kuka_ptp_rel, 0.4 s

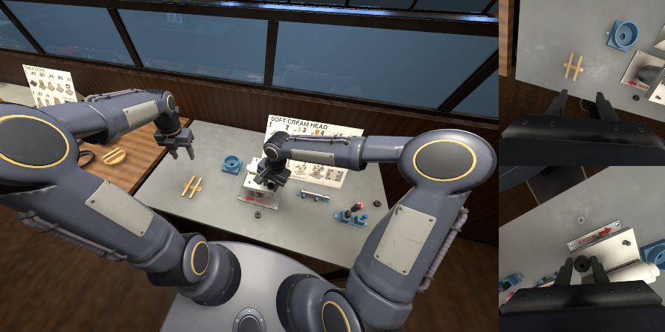R joints -16 45 32 99 -42 64 -92, 394 37 172, 0 0 -100, 33 94 0, 34. L joints 14 5 -4 102 -20 68 2, 373 381 263, 0 0 -100, 23 -97 0, 55. Torso joints 517. Base. Camera 44 22 743, 58 17 -79, 28 -96 0

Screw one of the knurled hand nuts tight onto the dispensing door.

R: PTP_REL {A1 6.07, A2 3.48, A3 9.56, A4 0.00, A5 -6.78, A6 4.58, A7 -45.51}
